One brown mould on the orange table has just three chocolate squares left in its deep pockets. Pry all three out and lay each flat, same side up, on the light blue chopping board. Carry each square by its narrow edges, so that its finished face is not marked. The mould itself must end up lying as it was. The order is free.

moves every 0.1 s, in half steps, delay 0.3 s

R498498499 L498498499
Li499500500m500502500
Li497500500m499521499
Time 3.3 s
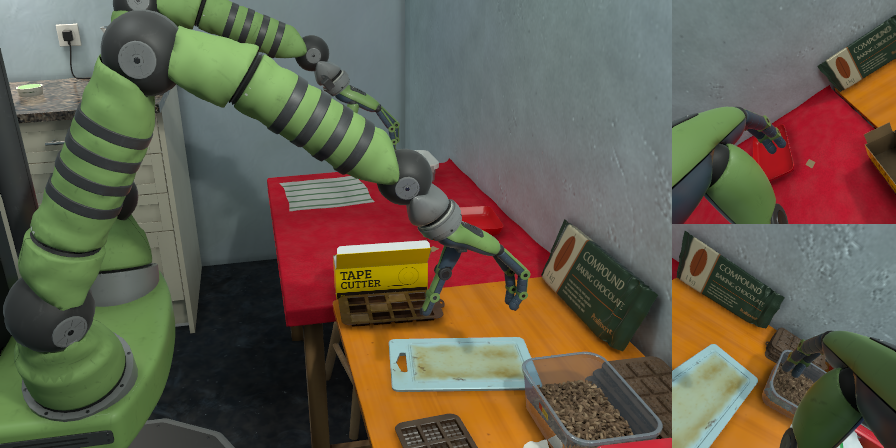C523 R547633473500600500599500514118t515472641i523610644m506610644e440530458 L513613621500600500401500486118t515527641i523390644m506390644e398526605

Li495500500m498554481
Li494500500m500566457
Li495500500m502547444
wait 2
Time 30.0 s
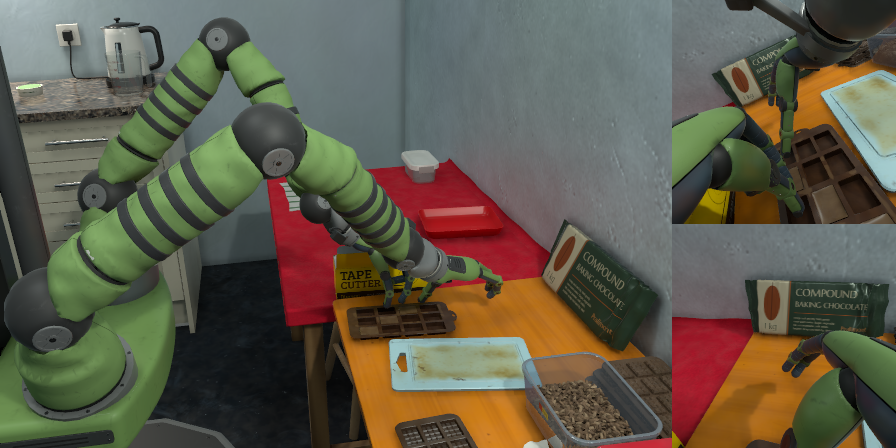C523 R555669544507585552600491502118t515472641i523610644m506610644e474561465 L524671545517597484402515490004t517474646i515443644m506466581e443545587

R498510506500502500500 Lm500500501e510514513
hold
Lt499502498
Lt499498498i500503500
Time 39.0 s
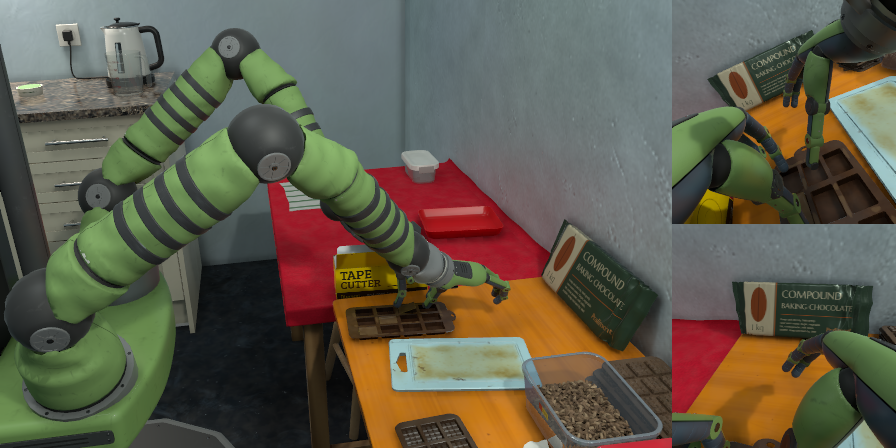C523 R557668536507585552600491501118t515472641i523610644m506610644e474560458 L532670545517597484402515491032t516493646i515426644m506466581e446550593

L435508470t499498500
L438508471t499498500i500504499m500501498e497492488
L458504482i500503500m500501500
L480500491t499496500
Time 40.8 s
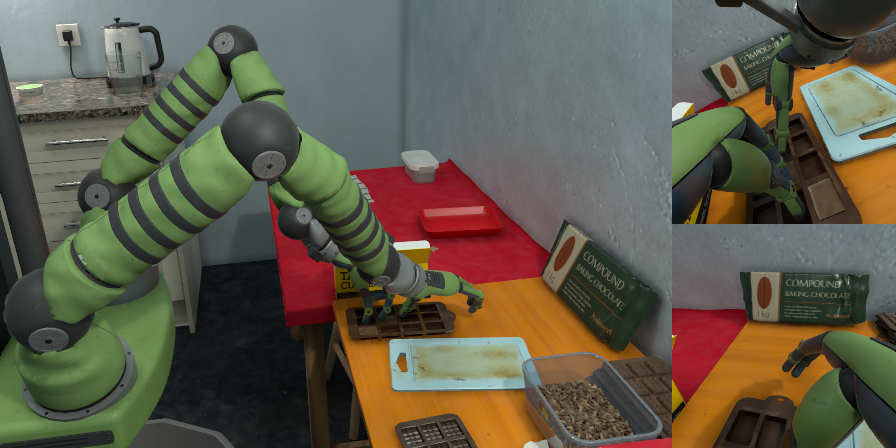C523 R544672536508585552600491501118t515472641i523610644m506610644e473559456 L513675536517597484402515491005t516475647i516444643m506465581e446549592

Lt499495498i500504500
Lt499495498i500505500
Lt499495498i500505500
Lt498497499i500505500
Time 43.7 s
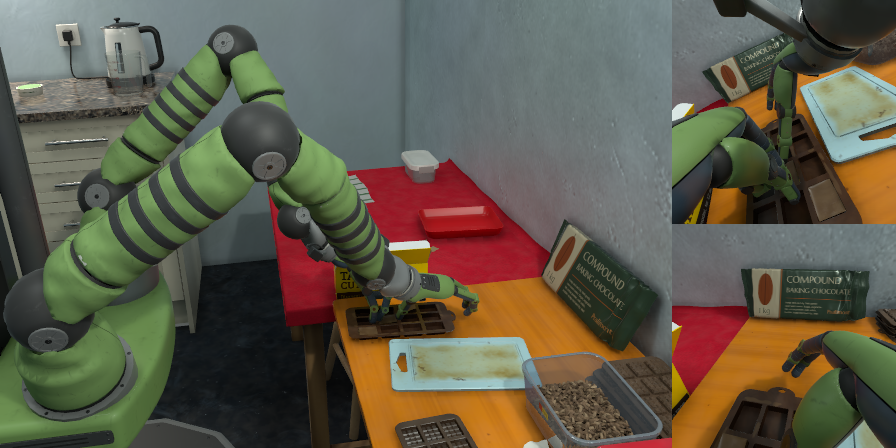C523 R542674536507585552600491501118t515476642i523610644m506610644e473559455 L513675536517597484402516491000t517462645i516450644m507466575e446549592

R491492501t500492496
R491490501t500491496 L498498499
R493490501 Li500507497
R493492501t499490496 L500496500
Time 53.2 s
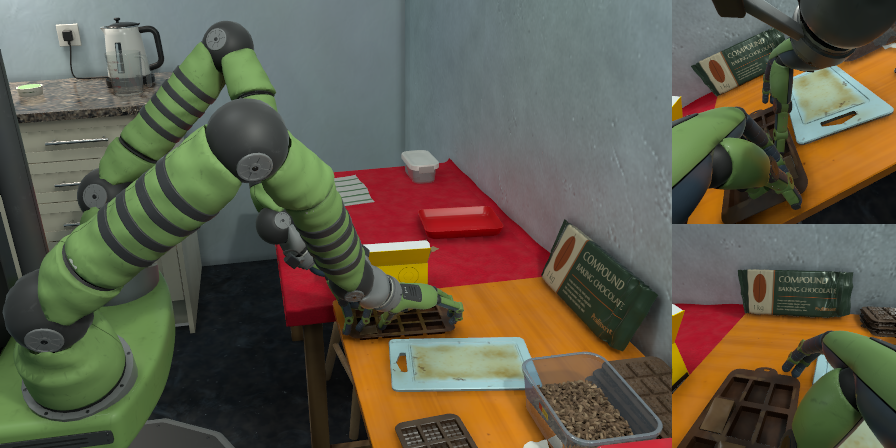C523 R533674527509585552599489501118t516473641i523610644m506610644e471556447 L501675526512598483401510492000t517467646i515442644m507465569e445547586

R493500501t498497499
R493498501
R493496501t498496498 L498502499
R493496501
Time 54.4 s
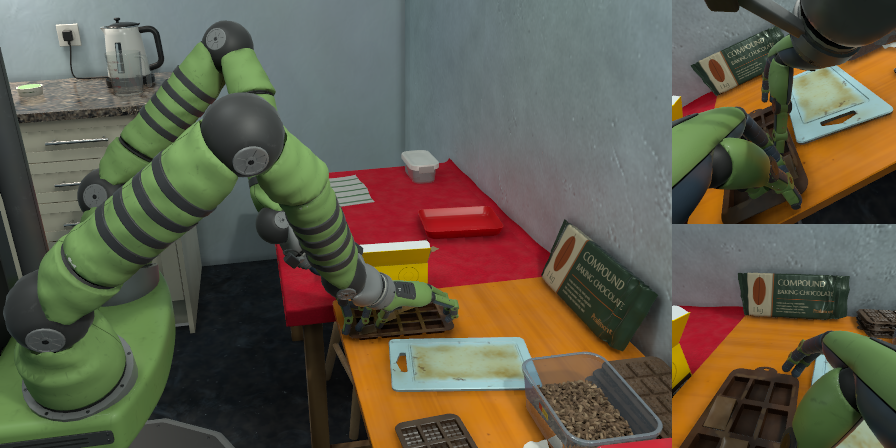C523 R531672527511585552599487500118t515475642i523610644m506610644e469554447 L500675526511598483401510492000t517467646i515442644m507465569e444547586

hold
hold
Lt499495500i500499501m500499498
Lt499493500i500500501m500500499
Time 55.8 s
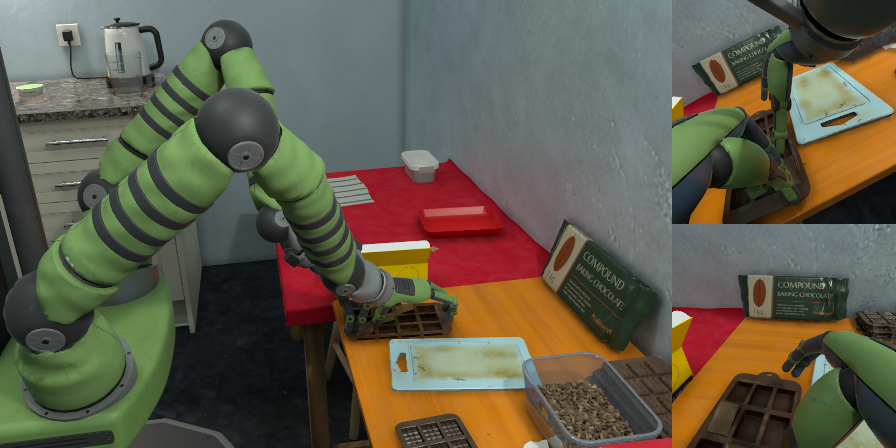C523 R531670527511585552599488500118t515470640i523610644m506610644e468553447 L500674526511598483401510492000t517463645i516449643m506464569e444546586

Rt499497499 Lt499496500i501505498m500499502
R498498499 L498498499t499491499i501509496m500499498
Rt499498499 Lt499487498i502512494m501500496
Rt500498499 Li502511495
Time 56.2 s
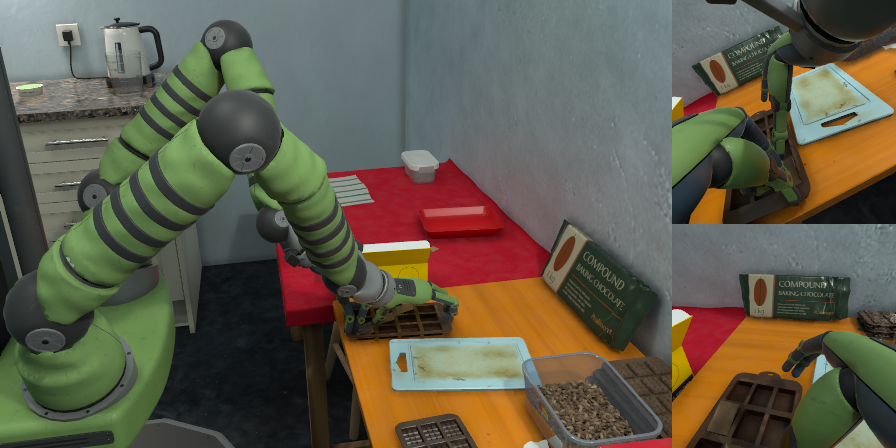C523 R531671527510585552599488500118t515470640i523610644m506610644e468553447 L501674526511598483401510492000t517464646i515451645m506467579e444546586

Rt501501500 Lm500500496
Rt501503502 Lm500500496
Li501511495m500500497
R502500501 L499498502t499500501i500501498m500500499
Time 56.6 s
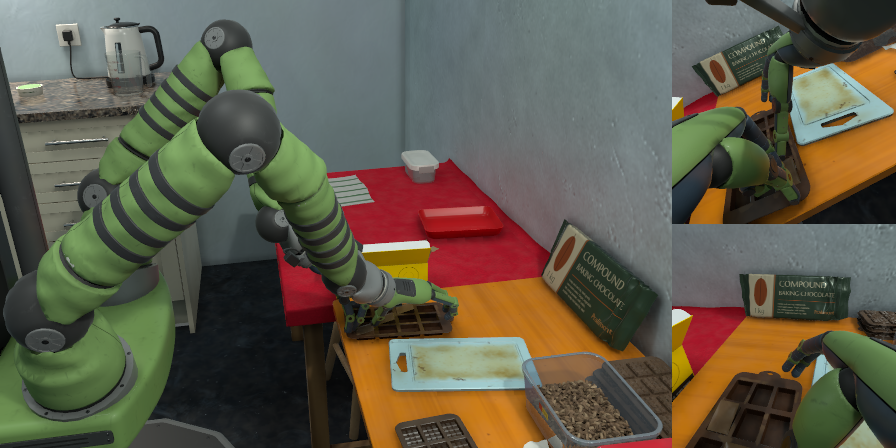C523 R531671527510585552599488500118t514469639i523610644m506610644e468553447 L500674526511598483401510492000t517462645i515452644m507467576e444546586

R504502502 L497494501t498521501i499483500m500500503
R511502500 L494486499t499528500i499471500m500500505
R518498499t500507502i500497500m500497500 L485478500t499533499i500473501m500500503
R520486498t500513504i500492500m500492500 L469470502t498523498m500499502
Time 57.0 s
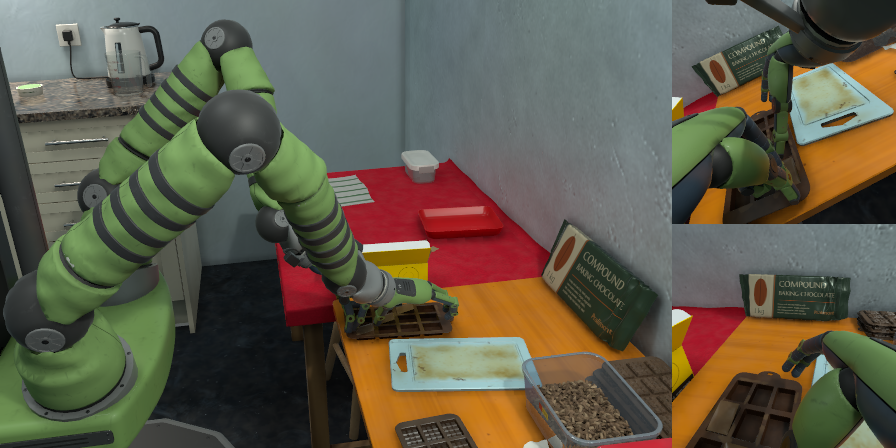C523 R531671527510585552599488500118t515473641i523610644m506610644e468553447 L501674526511598483401510492000t517463645i515451644m506467575e444546586

R517476496498498499500t500515504i500488500m500488500 L456464507t498512498m500498502
R503476497493490495500t500513501i500488500m500488500 L447462508
R489484500487478490500i500488500m500488500 L447462512502500501500t499501500
R480488500484470487500t500504499i500488500m500488500 L452464525507500505500t499501500i500501500
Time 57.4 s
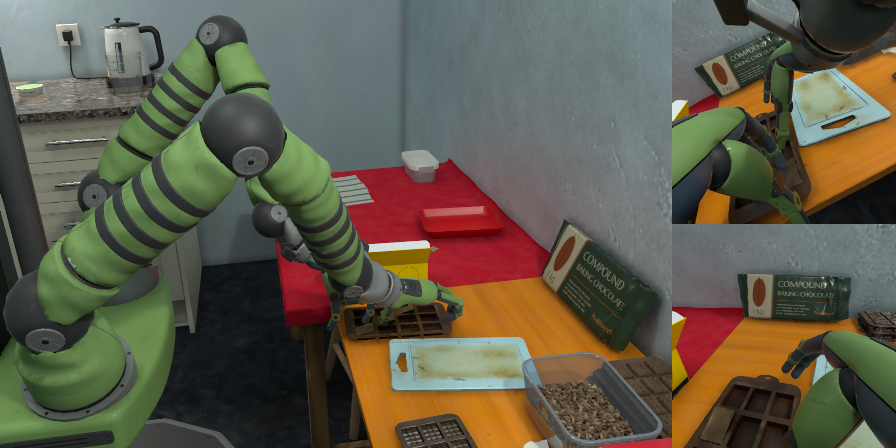C523 R534671527510585552599488500113t515479643i523606644m506607644e469554447 L498671526512598483401510492035t517495646i515421644m506468580e441543587

R478488501482468486500t500505500i500488500m500488500 L459468541511500509500
R478490501481468488500t500505501i500488500m500488500 L463470551517498512500
R479492504481470488500t500507498i500488500m500488500 L464472554519498512500
R480490502483470488500t500506499i500488500m500488500 L464472554519498512500
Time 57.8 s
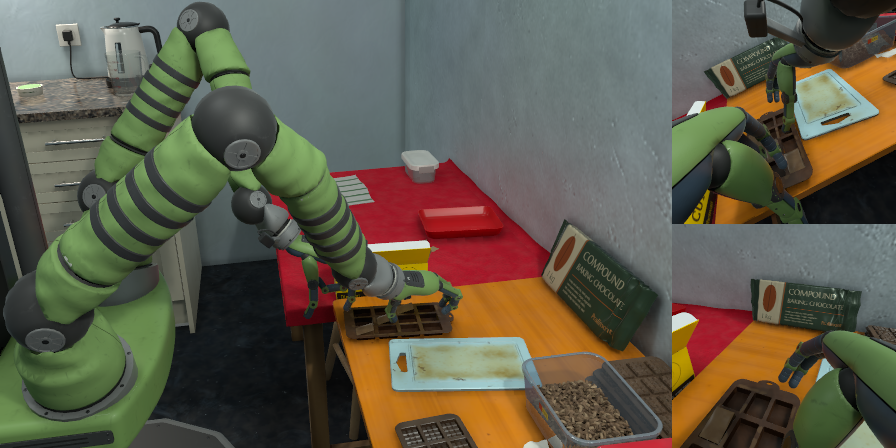C523 R534668526509588547598483513083t515492644i523589644m506590644e467552446 L489664529511598484401510492040t516498645i515421644m506466581e431537589

R478490501484468487500t500506501i500489500m500488500 L465474550517500512500
R478490501482468486500t500510502i500495500m500495500 L476482535
R478492501482468486500t500512501i500497500m500496500 L488490517
R477490503481468488500t500511501 L496498505502500501500
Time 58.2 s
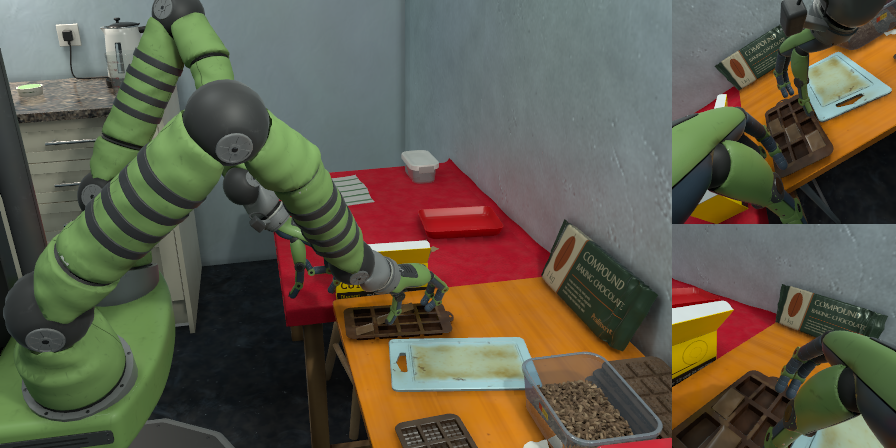C523 R530666526508592538591478534062t515497644i523573644m506574644e465549445 L482659539504600495400503491039t516498645i515421644m506466581e419530591

R478490501483470488500t500499500i500498500m500499500
R478490501483470488500t500502500i500496499m500498499 Li500500499
R478492501484470487500t500502500i500499500m501500500 L500498500
R477498503482468486500t500505500i500501500m500501500
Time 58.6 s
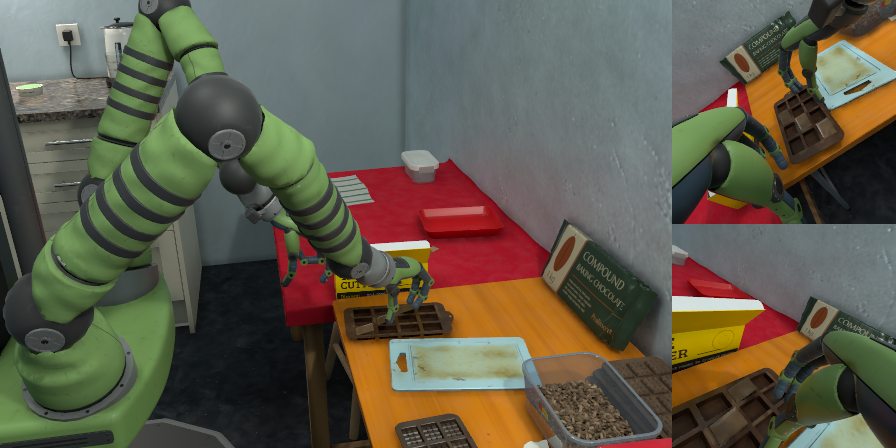C523 R526665526509595529580476555042t515510646i523567644m506567644e463548444 L478657544500600499400500492039t516498645i515421644m506466581e414528592

R479504504481470488500t500501500m500501500
R481508505481470488500t500504501i500498500m500499500
R481508505483470488500t500502500i500501500m500499500
R481508505483470488500t500503500i500499500
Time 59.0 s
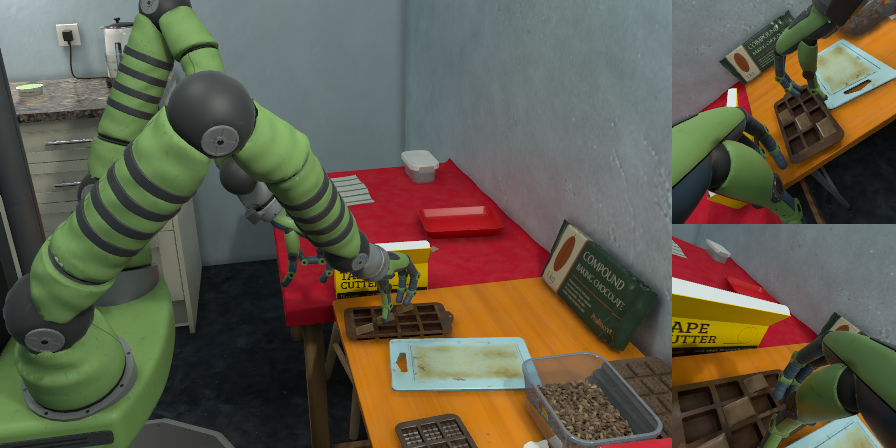C523 R522664525513597520565476572039t515512646i523565644m506566644e461546443 L478657544500600500400500492039t516498645i515422643m506466581e414528592

R481508505483470488500t499500499i500501500m500501500
R480510507484470487500t499500500i500501500
R478510506484472487500
R479510504483472488500
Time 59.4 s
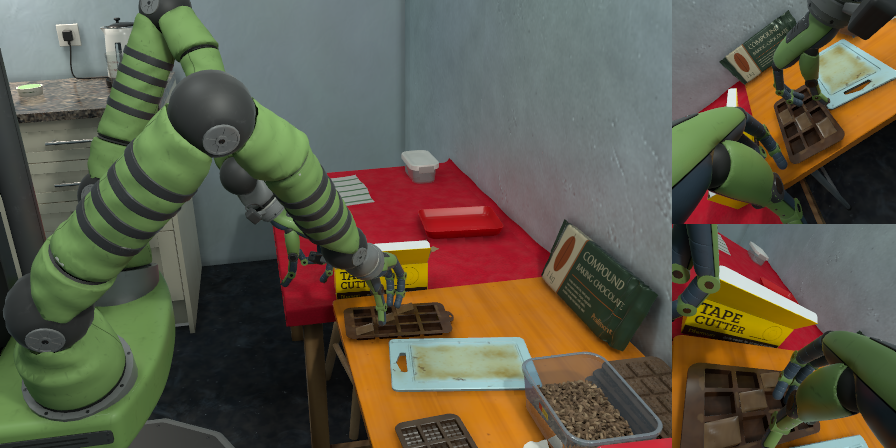C523 R519666526518598512548481586036t515515647i523566644m506566643e461546444 L478657544500600500400500492039t516498645i515421643m506466581e414528592

R479508504483470488500
R479510504483470488500
R479510504483472488500
R486506503489482491500
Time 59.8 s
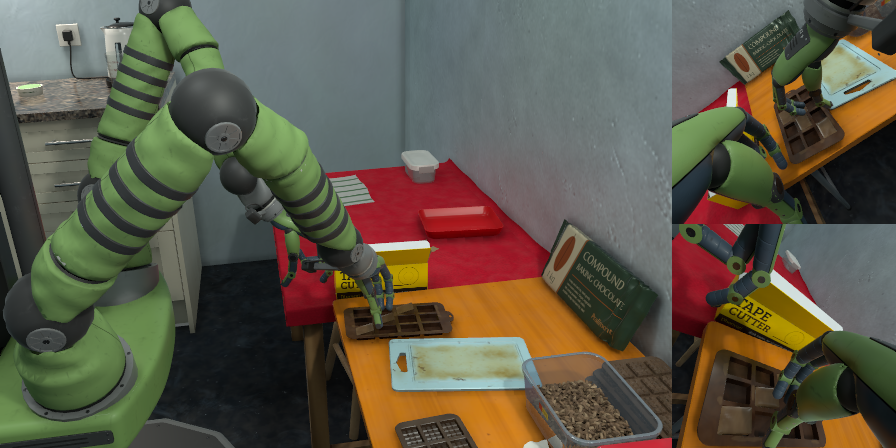C523 R516668526524597505529487595036t515515647i523567644m506567644e461546446 L478657544500600500400500492039t516498645i515421643m506466581e414528592

hold
hold
hold
R493510501500506500500
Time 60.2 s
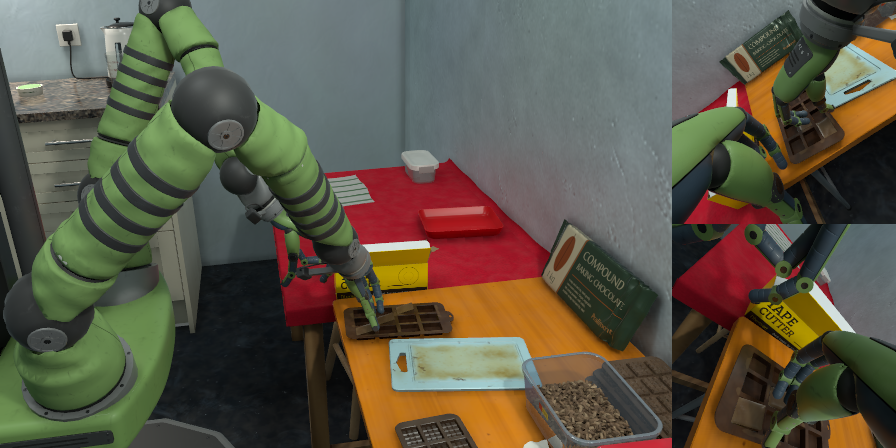C523 R513670527531595501512496599036t515515647i523567644m506567644e461546448 L478657544500600500400500492039t516498645i515421643m506466581e414528592

R491522501502510501500
R490522502
R498514499500504500500
R498506499
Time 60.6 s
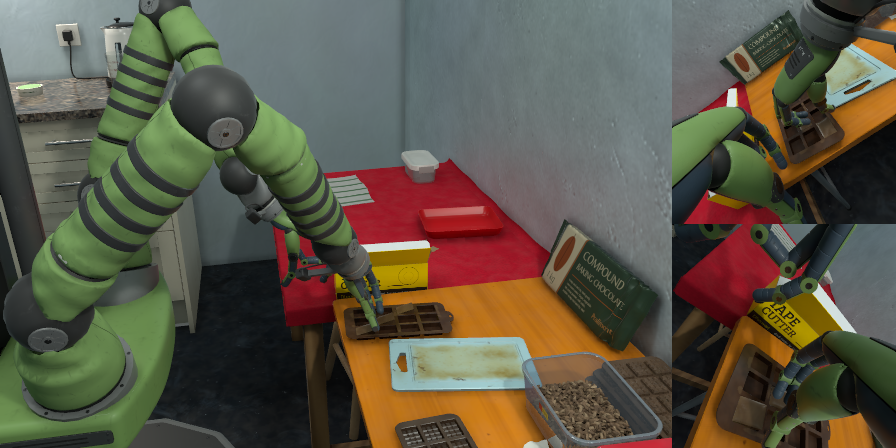C523 R513670527531595500512496599036t515515647i523567644m506567644e461545449 L479657544500600500400500492039t516498645i515421643m506466581e414528592

hold
hold
Rt501502500i500497500m500497500
Rt501505500i500495500m500495500
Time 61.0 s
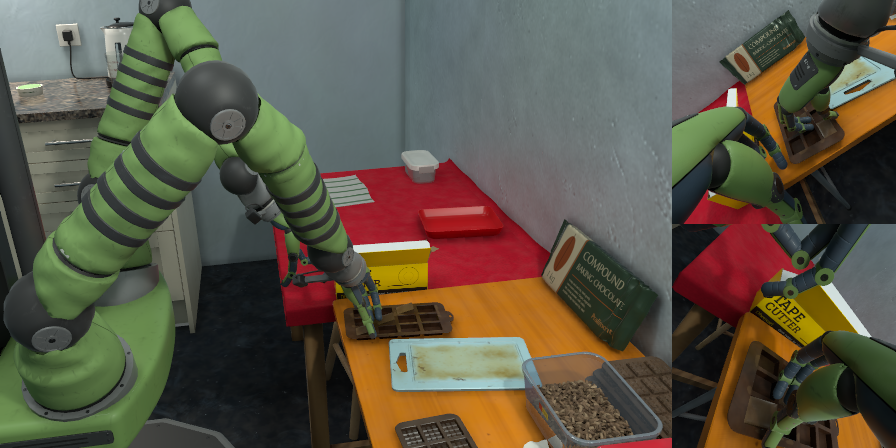C523 R512674527531595499516496599037t515515647i523567644m506567644e461545454 L478657544500600500400500492039t516498645i515421643m506466581e414528592

Ri500495500m500495500
Rt500505500i500495500m500495500
Rt500505500i500499500m500495500
Rt500505500i500501500m500495500 L498498499
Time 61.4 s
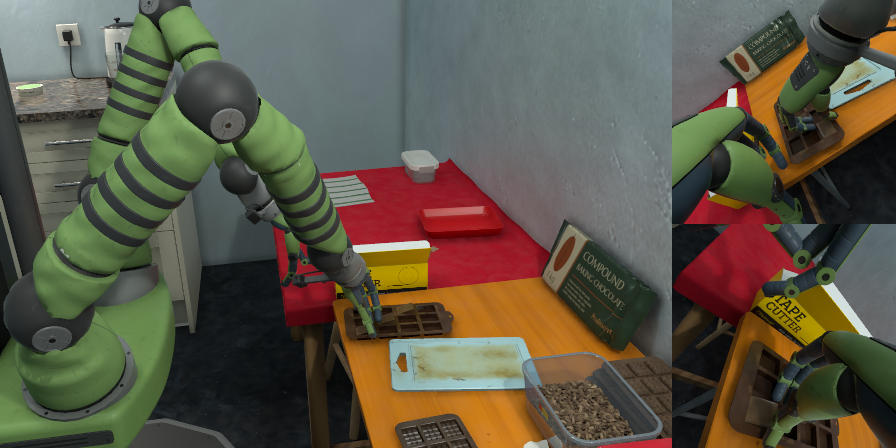C523 R512674527531595499516496599030t515517647i523563644m506563644e461545454 L478657544500600500400500492039t516498645i515421643m506466581e414528592

Rt501500500m500495500
Rt500499500m500495500
Rm500495500
Rm500495500
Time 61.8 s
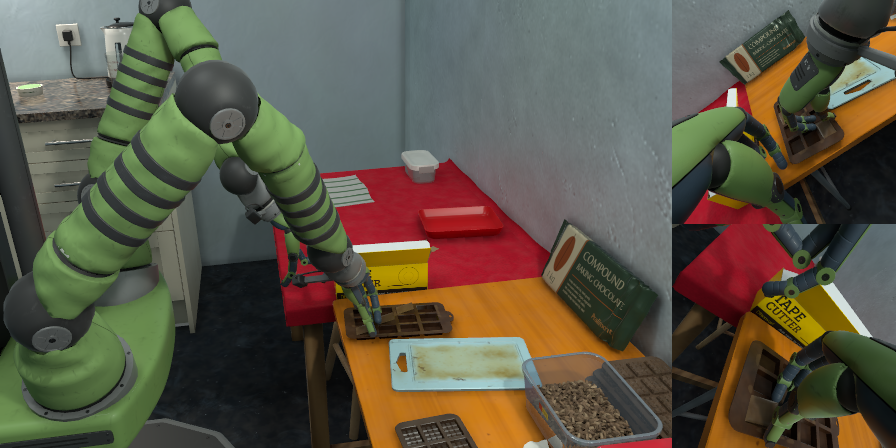C523 R512674527531595499516496599023t514521647i523563644m506556644e461545454 L478657544500600500400500492039t516498645i515421643m506466581e414528592

Rm500495500
Rm500495500
Rt501501500i500498500m499500500
Rt501504500i500497499m500501499
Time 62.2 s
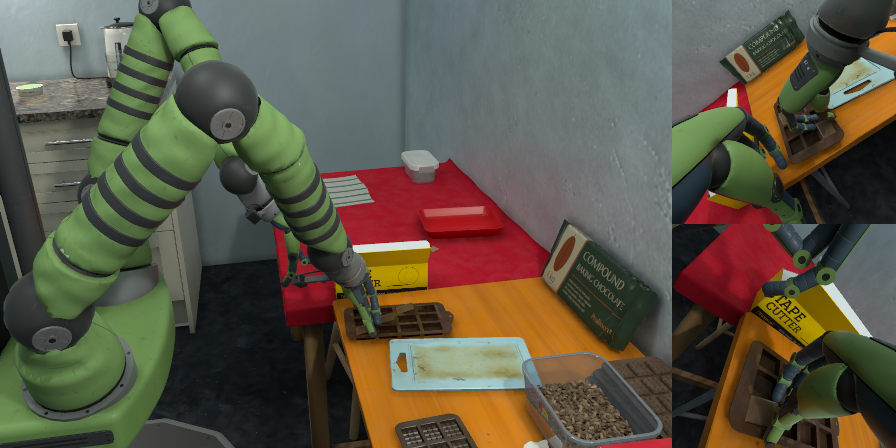C523 R512674527531595499516496599021t514520647i523563644m506550644e461545454 L478657544500600500400500492039t516498645i515421643m506466581e414528592

hold
Rt500504500i499497499m500499500
hold
hold
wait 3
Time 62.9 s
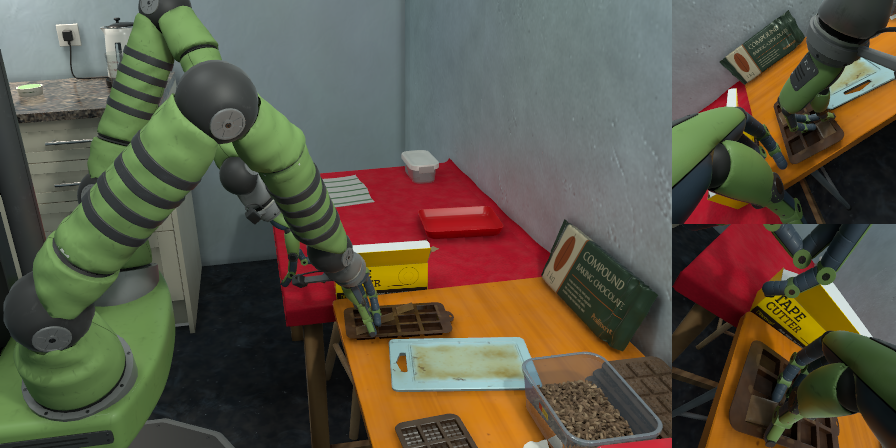C523 R511674527531595499516496599018t514522646i523562644m506547643e461545454 L478657544500600500400500492039t516498645i515421643m506466581e414528592

hold
R502496501
R503494499
R507494499
R511494500
R514492502
R513492501
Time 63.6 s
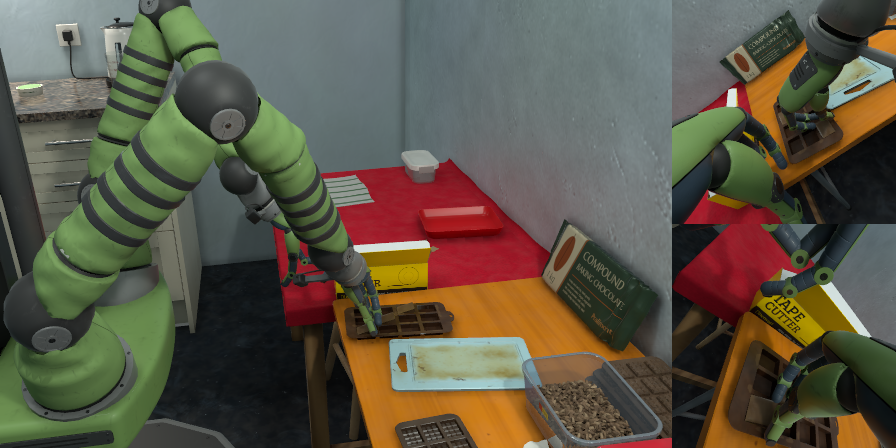C523 R512673527531595499516496599017t514523646i523562644m506547643e461545454 L478657544500600500400500492039t516498645i515421643m506466581e414528592

R507494499
hold
R500498500
hold
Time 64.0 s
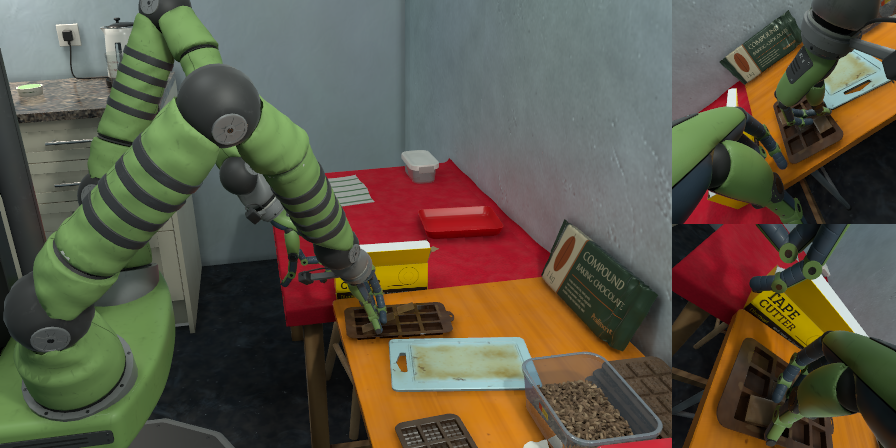C523 R515672527531595499516496599017t514523646i523562644m506547643e462546452 L478657544500600500400500492039t516498645i515421643m506466581e414528592

hold
Ri500498500
Rt501500500i500499500
Rt500499500i500501500m500501500
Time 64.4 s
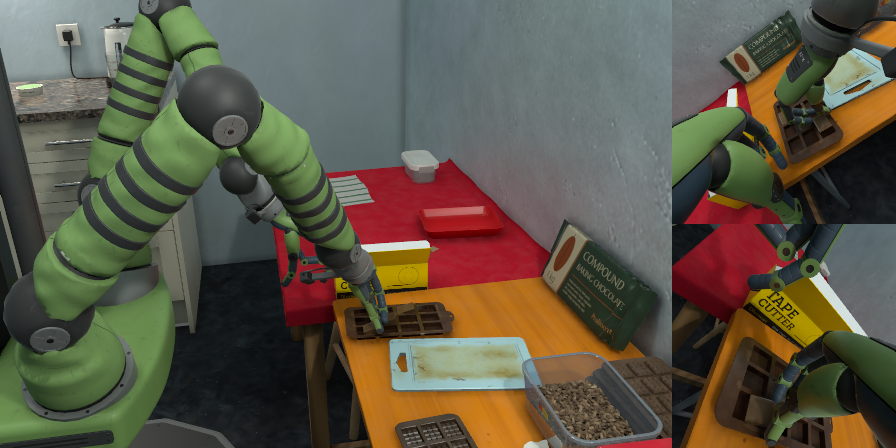C523 R515672527531595499516496599017t514523646i523562644m506547643e462546452 L478657544500600500400500492039t516498645i515421643m506466581e414528592

Rt500498500i500502500m500502500
Rt500497500i500503500m500503500
Rt500496500i500503500m500504500
Rt500494500i500506500m500512500
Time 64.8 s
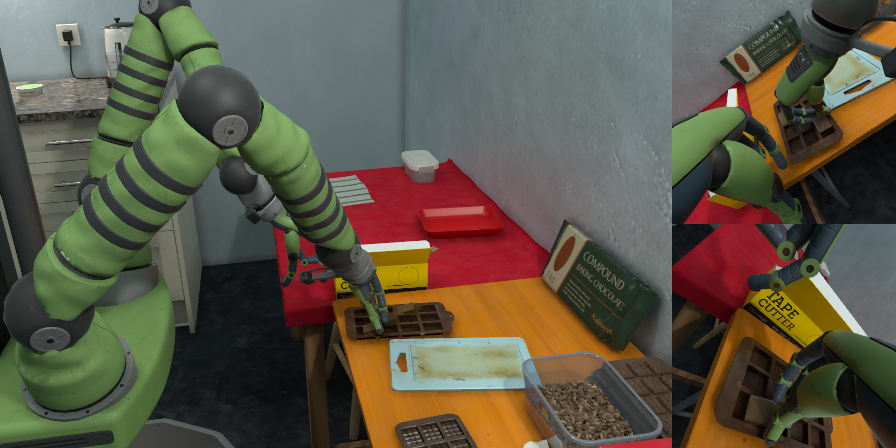C523 R515672527531595499516496599018t515522647i523563644m506548643e462546452 L478657544500600500400500492039t516498645i515421643m506466581e414528592

Rt500496500i500503499m500515500
Rt500499500i500500499
Ri500497500
R496500500501500494500
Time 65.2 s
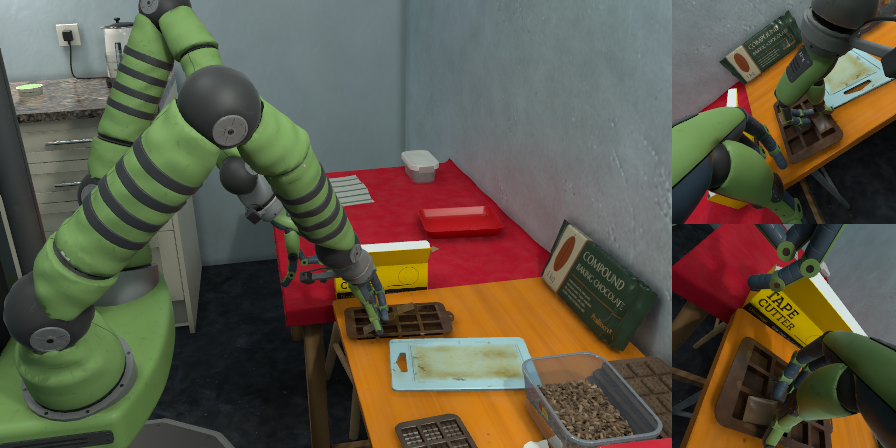C523 R515672527531595499516496599031t515517647i523568644m506557643e462546452 L478657544500600500400500492039t516498645i515421643m506466581e414528592

R490504502502500486500
R488508503501500477500
R486508503500502474500
R489506500501502478500
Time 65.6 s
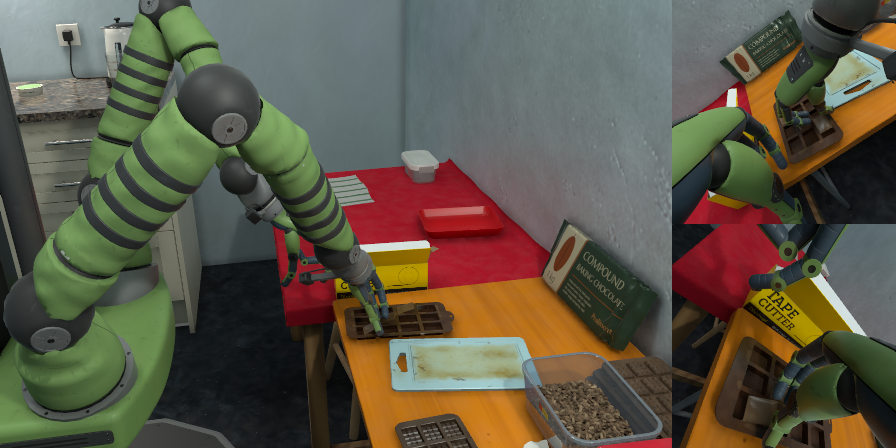C523 R515673527533594499516495599034t515516647i523566644m506565643e462546452 L478657544500600500400500492039t516498645i515421643m506466581e414528592

R494502499499502487500
Rt501500500
hold
hold
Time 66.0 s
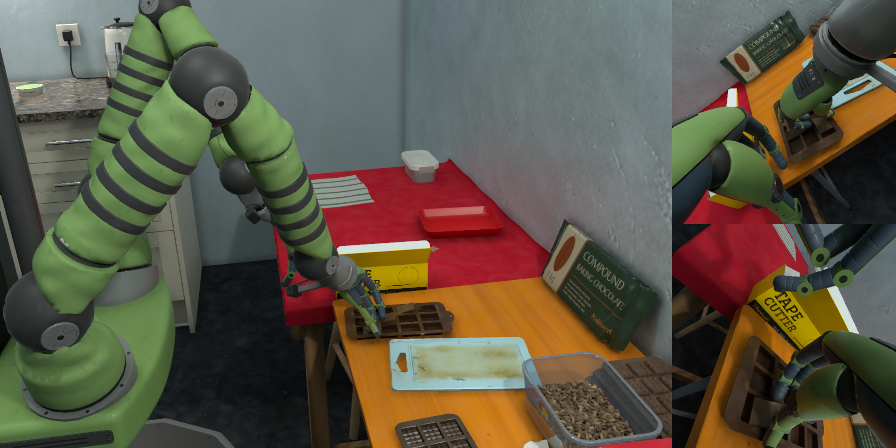C523 R513674527546589500515492598034t514516647i523566644m506565643e458543464 L478657544500600500400500492039t516498645i515421643m506466581e414528592

Rt500505500i500495500m500496500
hold
Rt500505500i500494500m500496500
Rt501499500i500494500m500496500
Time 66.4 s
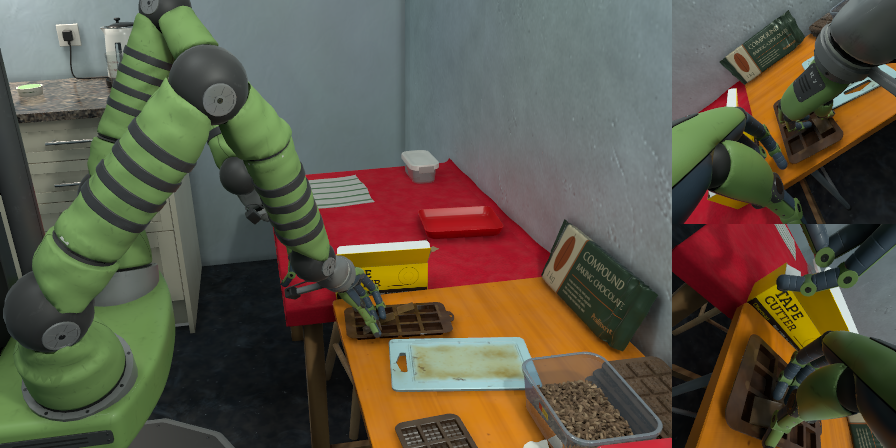C523 R514674527547588500516492598034t515517646i523565644m506565643e457542466 L478657544500600500400500492039t516498645i515421643m506466581e414528592

Ri500494499m500496500
Ri500498499m500496500
Rm500496500
Rm500496500
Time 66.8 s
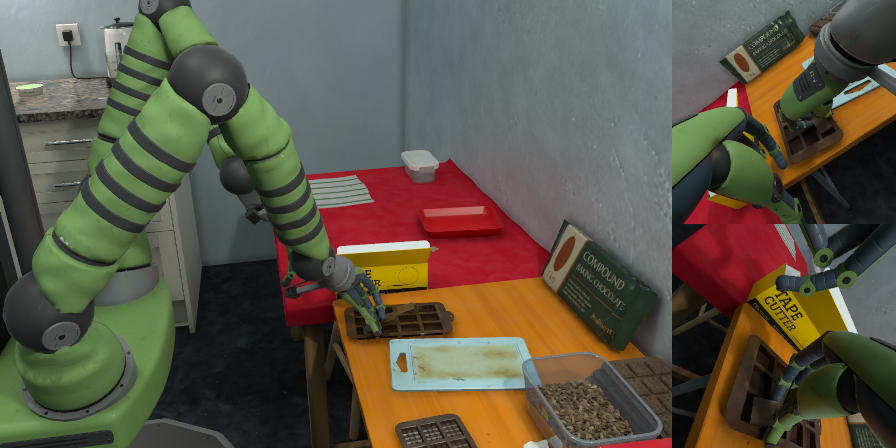C523 R514674527547588500516492598026t515519647i523560645m506559643e457542466 L478657544500600500400500492039t516498645i515421643m506466581e414528592

Rm500496500
Rm500496500
Rm500496500
Rm500496500
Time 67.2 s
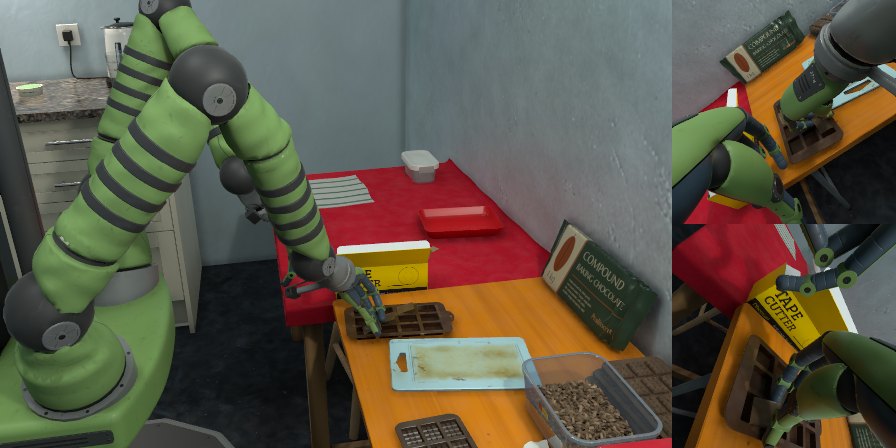C523 R514674527547588500516492598024t515518647i523560644m506554643e457542466 L478657544500600500400500492039t516498645i515421643m506466581e414528592

Rm500496500
Rm500496500
Rt500502500m500501500
Rt500505501i499496499m500501500
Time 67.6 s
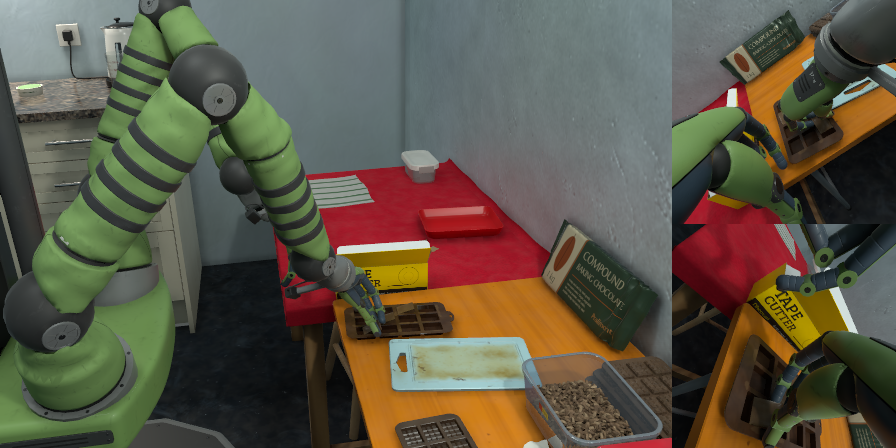C523 R514674527547588500516492598022t515518647i523560644m506549643e457542466 L478657544500600500400500492039t516498645i515421643m506466581e414528592

hold
hold
R500496500500500504500t501504500i500496499m500499499
R504488500500500515500
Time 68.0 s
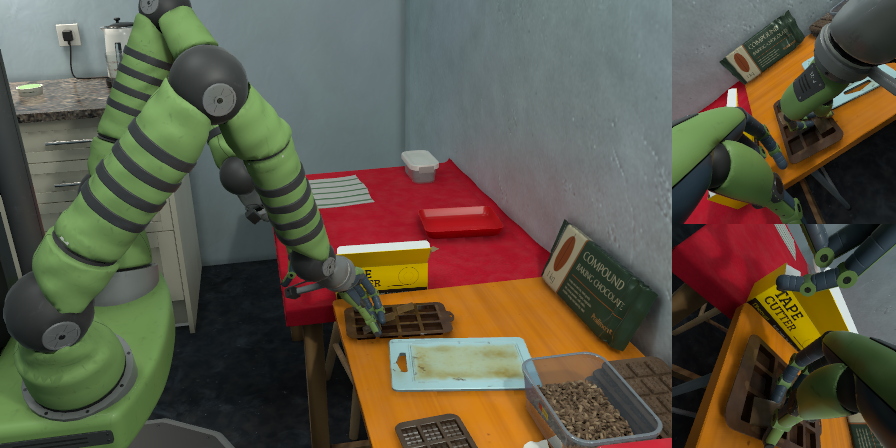C523 R514674527547588500516492598020t515519647i523560644m506548643e457542466 L478657544500600500400500492039t516498645i515421643m506466581e414528592

R506482501501498524500i500497499
R510478498499498528500t501503500
R509478493498500530500
R526480481500502526500t500503500
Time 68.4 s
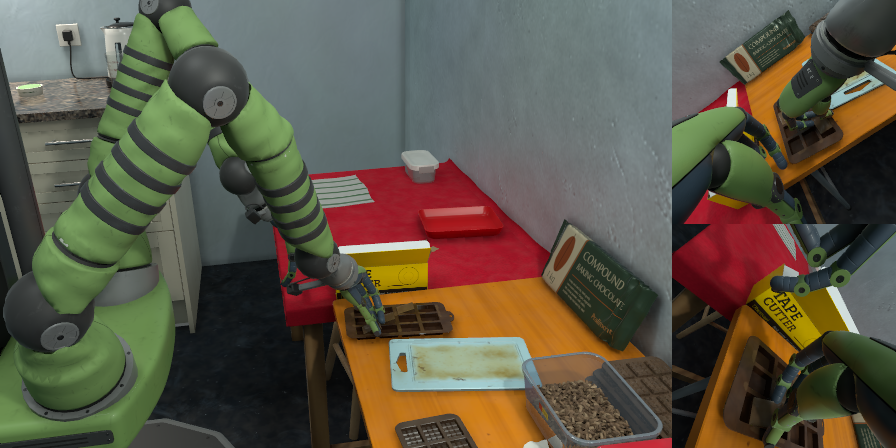C523 R514673527542591499516493598020t515519647i523559644m506548643e457542464 L478657544500600500400500492039t516498645i515421643m506466581e414528592

R546486463500504520500
R565494450501506518500
R576498443501508518500e542580403
R586498437501508518500e539584414
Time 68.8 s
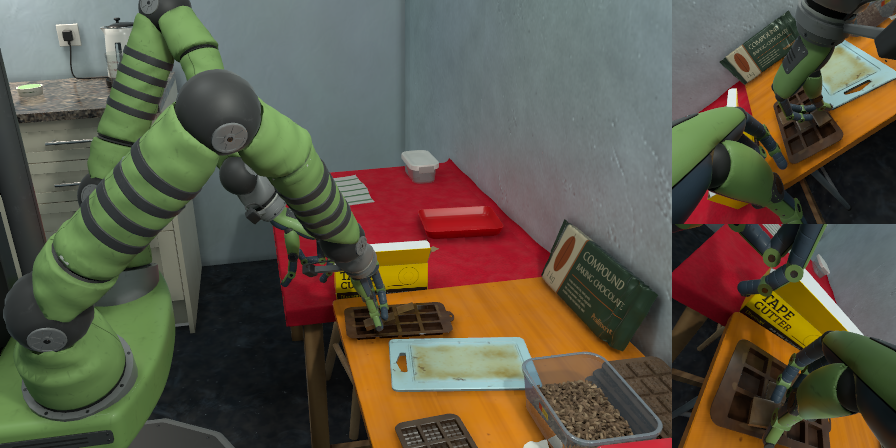C523 R516670525525597498517497598019t515519647i523560644m506548643e463547447 L478657544500600500400500492039t516498645i515421643m506466581e414528592

R589498434501508518500e534580432
R588500436501508518500e531578448
R574512445e528568466
R555524458502502505500e524556480
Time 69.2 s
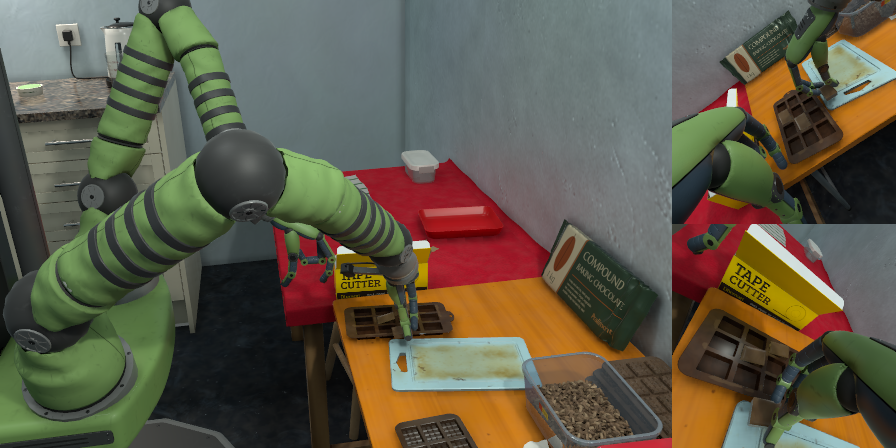C523 R531669515514599497522500598019t515519647i523560644m506548643e470561429 L478657544500600500400500492039t516498645i515421643m506466581e414528592

R530526476e517536492
R513522490500500500500e511520500
R500512500e506510502
R497506501
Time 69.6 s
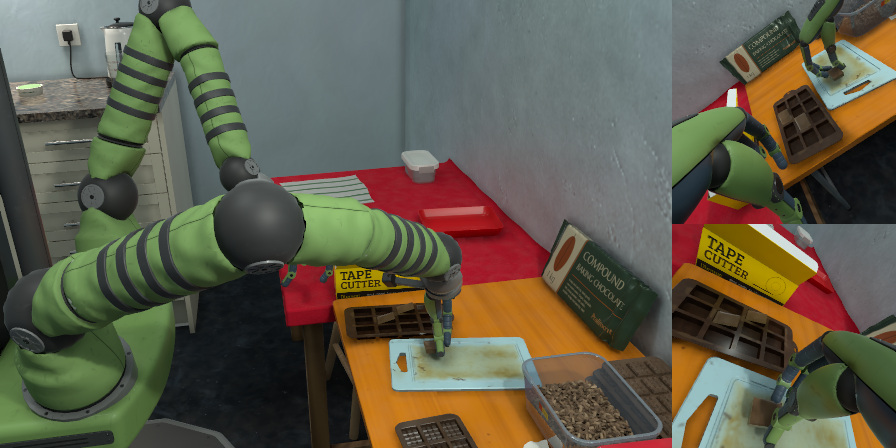C523 R543673505507600498525500597019t515519647i523560644m506548643e475574421 L478657544500600500400500492039t516498645i515421643m506466581e414528592

hold
hold
hold
Rt501501500i500498499
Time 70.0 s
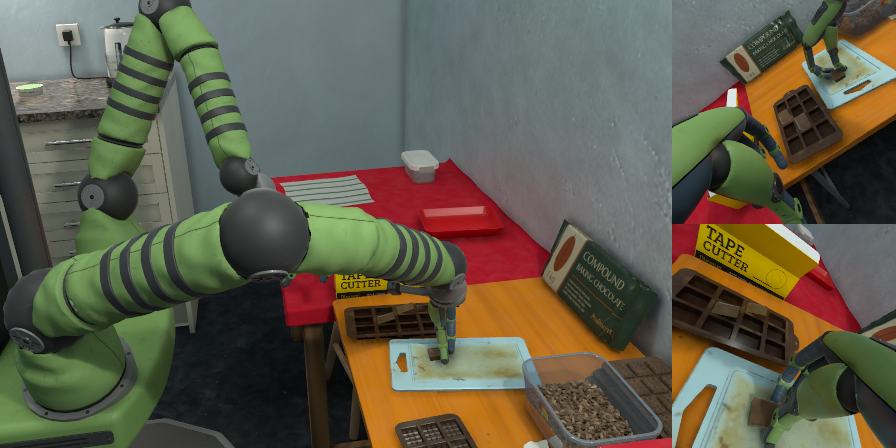C523 R544675504507600498525500597019t515519647i523560644m506548643e477576421 L478657544500600500400500492039t516498645i515421643m506466581e414528592

Rt500499500i500499500
Ri500501500m500501500
Rt500498500i500502500m500502500
Rt500498500i500503500m500503500
Rt500497500i500503500m500504500
Rt500492500i500505500m500511501
